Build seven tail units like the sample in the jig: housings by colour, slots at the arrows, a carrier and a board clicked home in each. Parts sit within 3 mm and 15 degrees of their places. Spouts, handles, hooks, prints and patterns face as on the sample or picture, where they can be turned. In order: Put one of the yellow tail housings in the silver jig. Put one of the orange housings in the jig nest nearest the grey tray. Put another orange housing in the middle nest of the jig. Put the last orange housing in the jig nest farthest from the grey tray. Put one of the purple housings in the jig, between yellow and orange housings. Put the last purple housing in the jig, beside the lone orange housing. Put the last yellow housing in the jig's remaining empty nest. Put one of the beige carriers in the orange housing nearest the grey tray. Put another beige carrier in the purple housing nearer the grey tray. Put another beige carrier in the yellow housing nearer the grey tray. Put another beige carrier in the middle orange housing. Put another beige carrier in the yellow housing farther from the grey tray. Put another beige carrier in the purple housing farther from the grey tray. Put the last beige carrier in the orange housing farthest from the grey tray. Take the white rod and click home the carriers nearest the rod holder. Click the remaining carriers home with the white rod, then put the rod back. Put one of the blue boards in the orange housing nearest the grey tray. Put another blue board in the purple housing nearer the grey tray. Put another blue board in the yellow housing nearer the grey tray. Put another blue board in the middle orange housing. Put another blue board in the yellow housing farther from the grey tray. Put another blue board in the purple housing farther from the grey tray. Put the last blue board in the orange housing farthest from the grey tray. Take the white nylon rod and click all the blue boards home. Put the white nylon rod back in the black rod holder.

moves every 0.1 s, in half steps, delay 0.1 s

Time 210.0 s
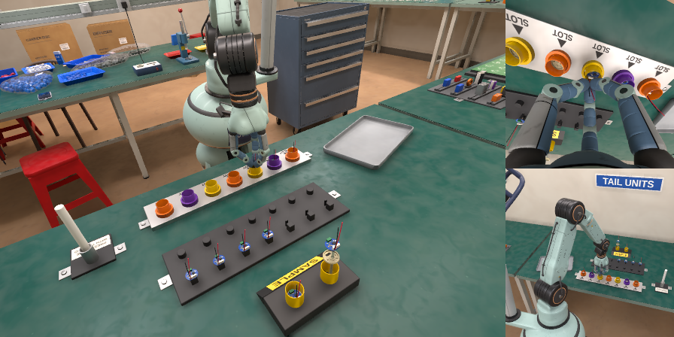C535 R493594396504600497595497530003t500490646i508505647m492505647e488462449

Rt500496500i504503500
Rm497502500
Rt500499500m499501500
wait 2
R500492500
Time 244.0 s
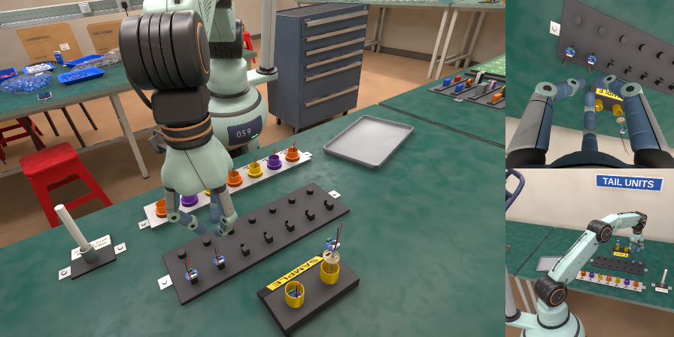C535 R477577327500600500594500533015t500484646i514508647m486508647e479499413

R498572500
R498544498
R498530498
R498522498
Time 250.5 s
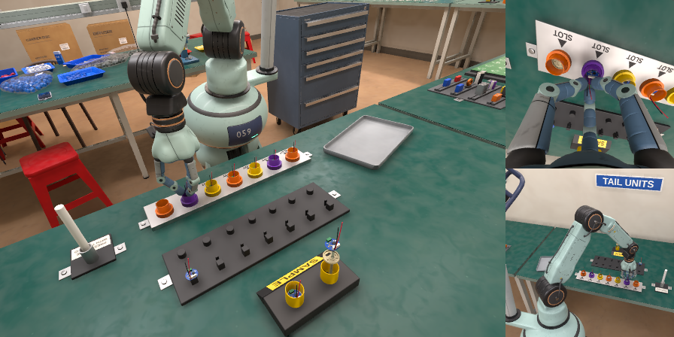C535 R455594373498600496596503528008t500487646i511506647m490506647e473471435

hold
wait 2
R500492500
R500474500
R502456498t500499501i501500500
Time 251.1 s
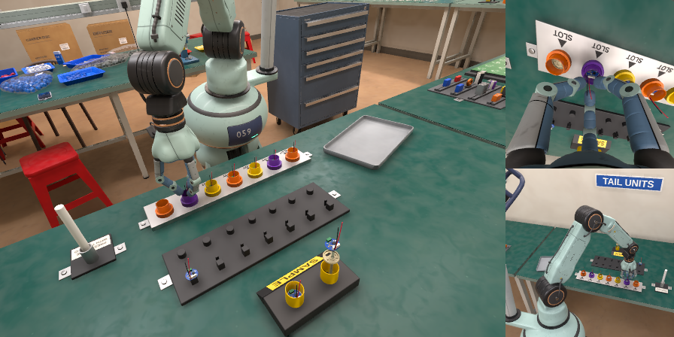C535 R455594373498600496596503528014t500485646i513508647m487508647e473470436

R503440493
R506446475t500499500
R511468447502500500500
R518486416504498499500
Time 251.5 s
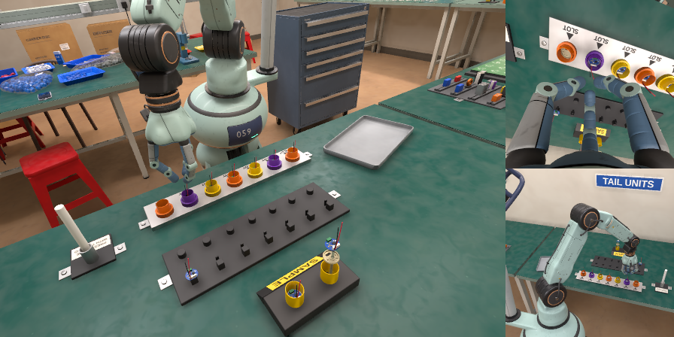C535 R455583371498600496596503528015t500484647i514508647m487508647e474467440

R522490393502496500500
R526490380502496500500
R527488375502496498500
R525488378502496498500
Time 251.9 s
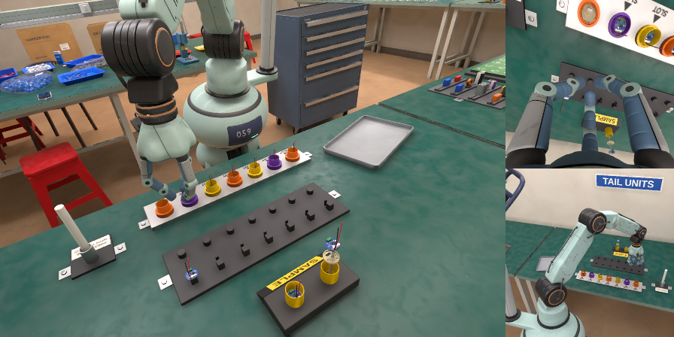C535 R461579346499600499595502530015t500484646i514508647m487508647e474484423

R522490393500496498500
R519492413500496498500
R513496435
R507500460500498500500
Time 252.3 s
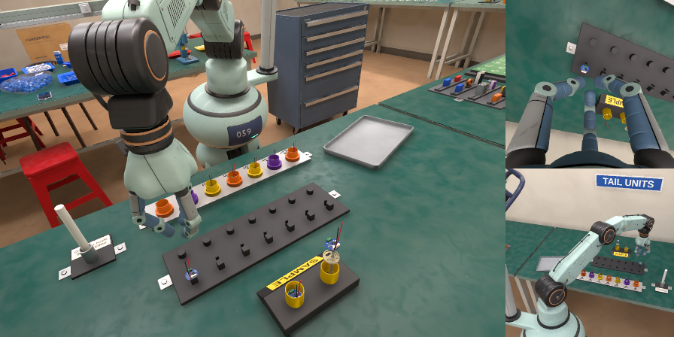C535 R465577326500600500594500533015t500484646i514508647m487508647e473503411

hold
hold
hold
Rm499500500
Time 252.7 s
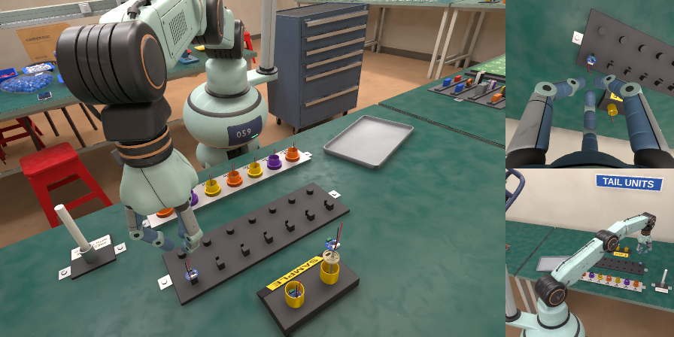C535 R466577321500600501594500534015t500484646i514508647m487508647e472514407

R500506498
R498538500
R498570500
R498566500
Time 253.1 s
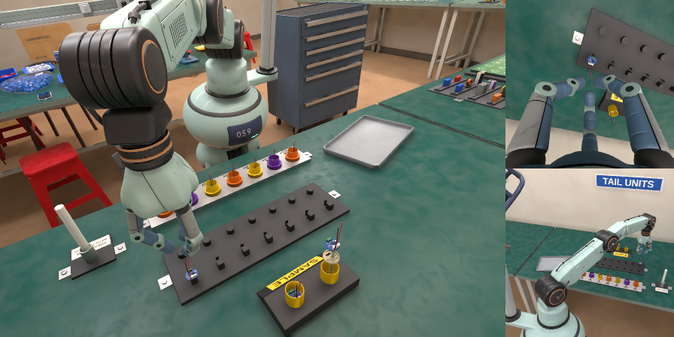C535 R466581321500600501594500534015t500484646i514508647m486508647e472514407

R498546498
R498530498
R498522498
R500514498
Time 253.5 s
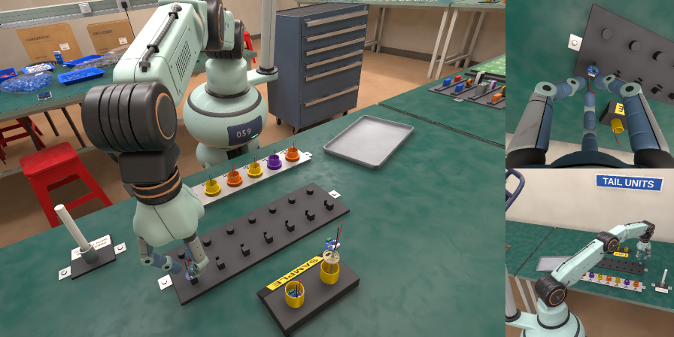C535 R465592321500600501594500534016t500484646i514508647m486508647e472517406

R500510498
hold
hold
Rt500504500i495497500m505498500
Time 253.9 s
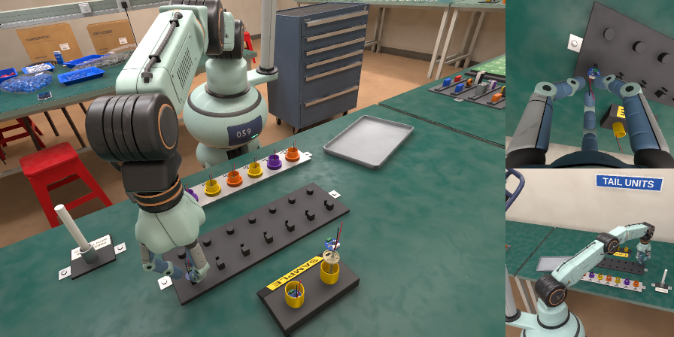C535 R465594321500600500594500534016t500484646i514508647m486508647e472519406

hold
Rt500504501i495497500m505497500
Rt500504500i494497499m505497499
Rt500505500i495497500m505497500
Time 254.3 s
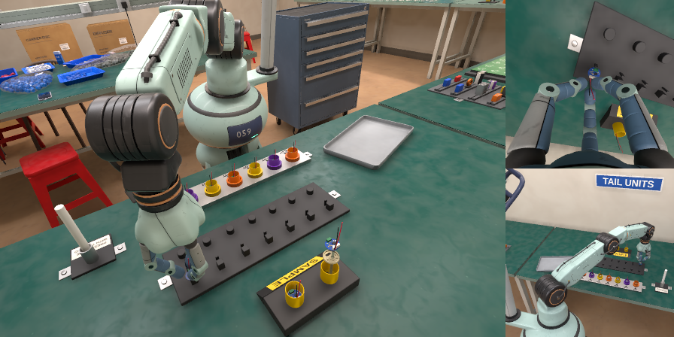C535 R465594320500600500594500534006t500488647i509505647m491505647e472519406

Rt500506500i495498500m505497500
Rt500502500i499500500m501500500
Ri498499498m502499498
hold
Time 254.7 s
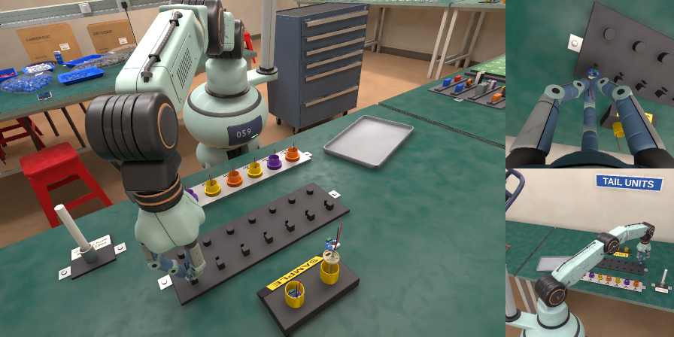C535 R465594320500600500594500534001t500491648i507504648m493504648e472519406

Rt500500499
hold
R500498502
R498484502t500501499
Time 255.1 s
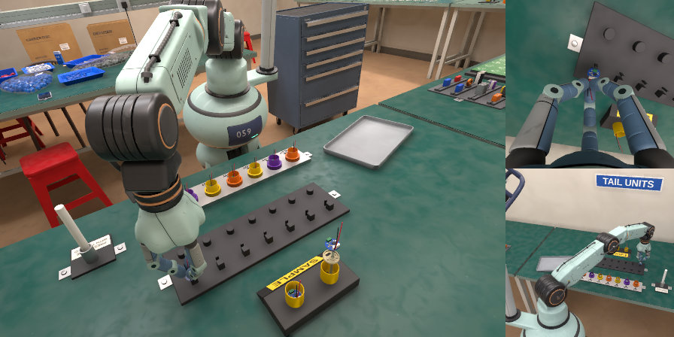C535 R465594321500600500594500534001t500490647i507504647m493504647e472519406

R495468509498500498500
R484472533
R470480562
R457486589498498498500
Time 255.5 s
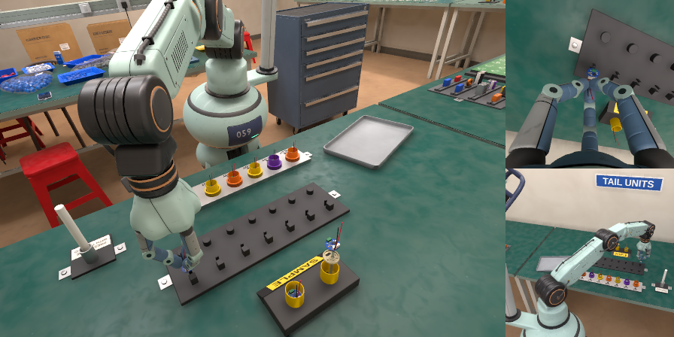C535 R464590324501600499594500534001t500490647i507504647m493504647e472509409

R449488604498496498500
R450490606
R458492595500498500500m502500499
R468496571500498498500
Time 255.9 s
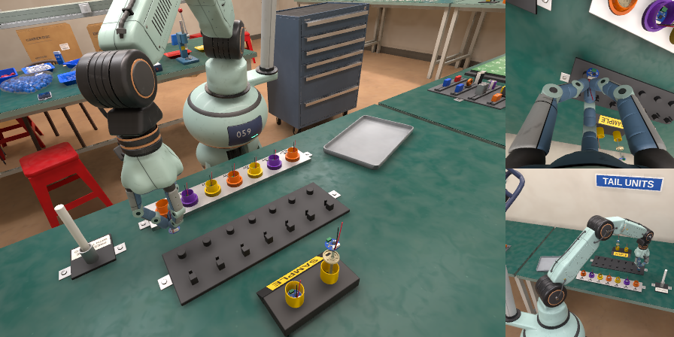C535 R453587345502600497593500536001t500490646i507504647m493504647e469485422

R476498549500498498500
R488500524500498500500
R495500509
hold
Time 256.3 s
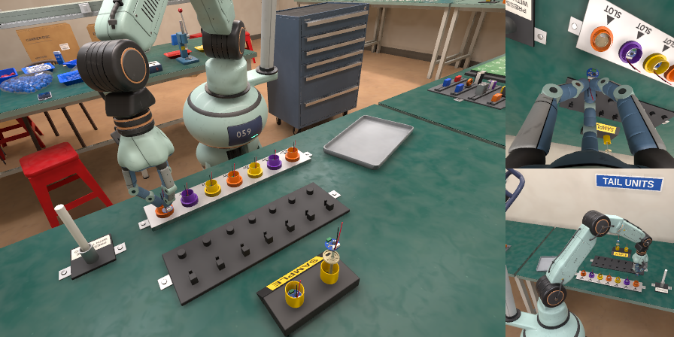C535 R448586356503600496593499537001t500490646i507504647m493504647e468477429

hold
R492502512502504502500
R484502523502508502500
R477502532502510502500m502499499
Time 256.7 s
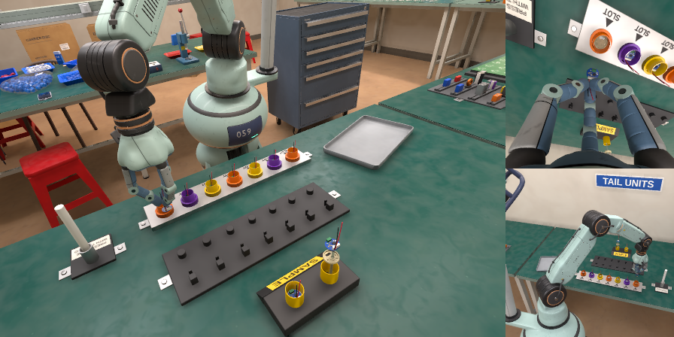C535 R447586357502600497593500536001t500490646i507504647m493504647e468477429

R474504539502510502500
R478508534502508500500
R484512523
R492518512
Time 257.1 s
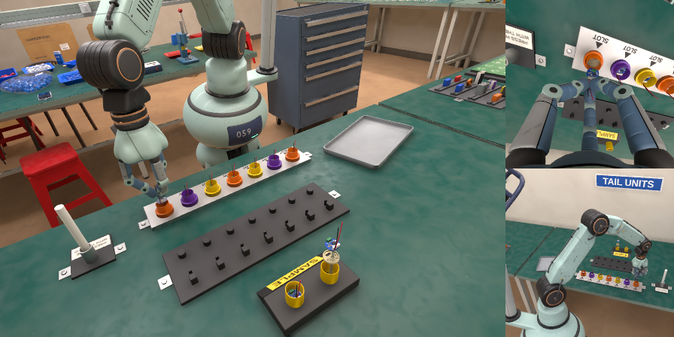C535 R443587364501600498596500529001t500490646i507504647m493504647e466474432

R499524504
R500524500500500502500i497500499
R500518500
R500510500
